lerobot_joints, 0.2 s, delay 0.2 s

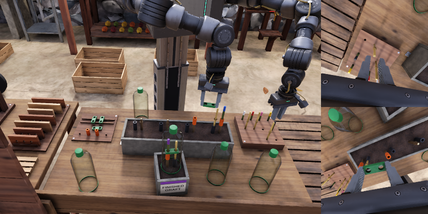R joints 101 2 -112 82 -70 13 17, 547 -43 1073, 0 0 -100, -45 -89 0, 49. L joints 92 27 -122 78 -60 8 -39, 588 281 968, 0 0 -100, -4 -100 0, 20. Torso joints 880. Base. Camera 1250 -445 1689, -75 21 -63, 26 97 2
{"right_j1.pos": 100.9, "right_j2.pos": 2.2, "right_j3.pos": -111.7, "right_j4.pos": 82.5, "right_j5.pos": -70.5, "right_j6.pos": 13.4, "right_j7.pos": 17.0, "right_grip.pos": 45, "left_j1.pos": 92.3, "left_j2.pos": 26.6, "left_j3.pos": -121.8, "left_j4.pos": 78.0, "left_j5.pos": -60.3, "left_j6.pos": 8.2, "left_j7.pos": -39.3, "left_grip.pos": 18, "t1.pos": 880.2, "forward.pos": 0.0, "left.pos": 0.0, "turn_left.pos": 0.0}

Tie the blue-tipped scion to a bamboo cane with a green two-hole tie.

{"right_j1.pos": 102.7, "right_j2.pos": -5.8, "right_j3.pos": -111.5, "right_j4.pos": 77.7, "right_j5.pos": -70.0, "right_j6.pos": 17.0, "right_j7.pos": 12.7, "right_grip.pos": 39, "left_j1.pos": 92.4, "left_j2.pos": 26.5, "left_j3.pos": -121.8, "left_j4.pos": 77.9, "left_j5.pos": -60.5, "left_j6.pos": 8.2, "left_j7.pos": -39.3, "left_grip.pos": 18, "t1.pos": 879.4, "forward.pos": -0.2, "left.pos": 0.0, "turn_left.pos": 0.0}
